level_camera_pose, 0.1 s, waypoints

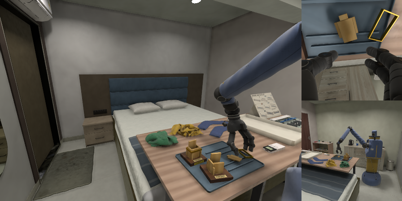R 520 429 618, 21 94 -27, 95 -13 30, 62, tips 0 -43 176, 15 42 178, -15 42 178. Base. Head -32 13. Camera 524, 0 22 98, 100 0 0
R630607404521594473595487530062t500500500i500500500m500500500 B500500500 E500500

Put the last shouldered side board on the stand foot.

R630613405522594473593488534061 E497501
